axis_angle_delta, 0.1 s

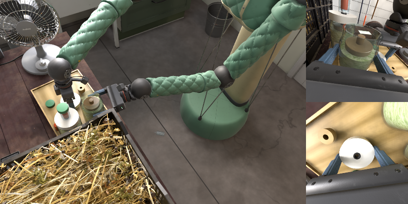R 1030 29 810, 0 0 -100, 7 100 0, 87. L 952 148 883, 98 -10 -18, -11 -99 -1, 91. Base. Camera 1039 751 1771, -30 -48 -82, -90 44 6

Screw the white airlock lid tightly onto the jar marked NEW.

right position: 0.2 0.0 3.2; gripper: 7.4
left position: 0.0 0.0 0.0; rotation: 0.90 0.44 -0.05 0.1; gripper: 7.8
base: 0.0 0.0 0.0
